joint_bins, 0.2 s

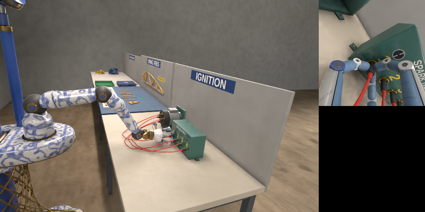R joints 7 74 2 74 -8 -48 62, 836 -50 49, 98 0 -18, 9 -87 48, 11, tips 0 -14 131, 12 7 131, -11 7 131. Torso joints 585. Base. Camera 308 -1091 625, 35 89 -30, 93 -35 7

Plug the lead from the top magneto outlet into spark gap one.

128 126 128 133 129 125 127 0 128 113 138 146 139 145 111 138 145 128 128 128 128
